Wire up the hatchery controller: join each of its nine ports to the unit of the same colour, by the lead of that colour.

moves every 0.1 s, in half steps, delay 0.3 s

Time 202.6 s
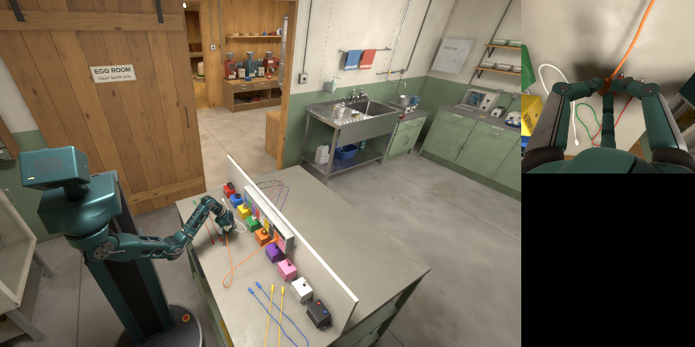C534 R459756480500600500402500480014t500483651i512507650m488507649e404729431

R551504480500524500500
R567506473500532500500
R578508470500536500500
R578508470501536498500
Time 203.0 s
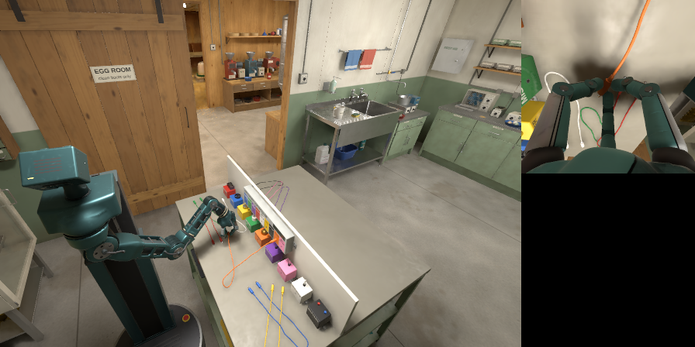C534 R463756478500600500401500487014t500483651i512507650m488507649e405728431

R570514473501532498500
R556522477498526499500
R536532486498516499500
R518536491501508498500
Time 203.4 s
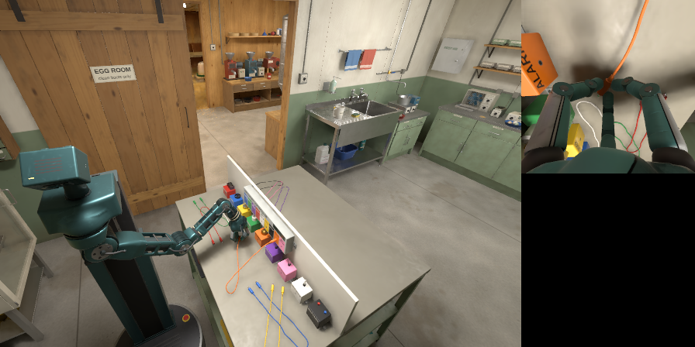C534 R481759471500600500401499515014t500483651i512507650m488507649e416719431

R505530497501504498500t500505498i496497498m502499500
R501520498t500504499i497498499
Rt500501500i499499500m501500500
R500504500t500499500i501500500m500500499
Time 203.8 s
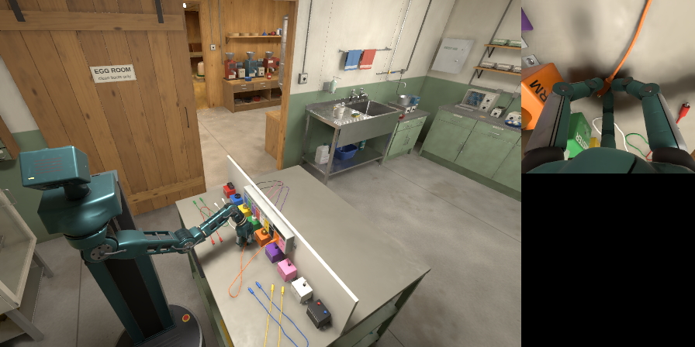C534 R486766469500600500403500523014t500483651i512507650m488507650e419717431

R500500500i501501500m499501500
Rt500498500i502501500m498501500
Rt500498500i503502500m497502500
Rt500496500i504502500m496502500
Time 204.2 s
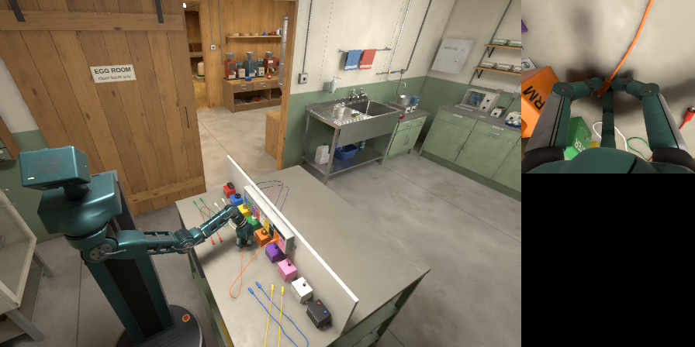C534 R486767469500600500403500523015t500481652i513507650m488507650e419717431

Ri504502501m496502501
Rt500497500i505503501m495503501
Rt500498500i504503501m495503502
Ri504502501
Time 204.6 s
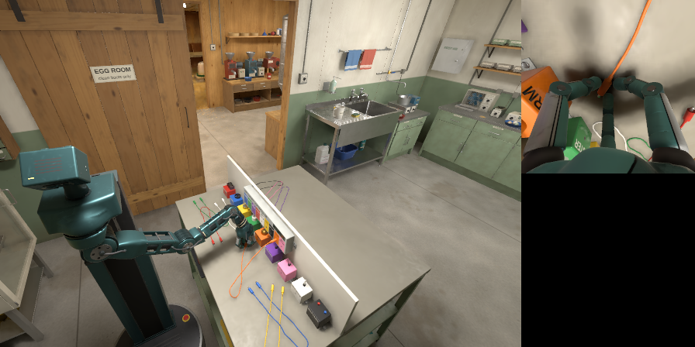C534 R486767469500600500403500523023t500478652i517510651m484509650e419717431

Rt500499500
hold
Rm499501501
hold
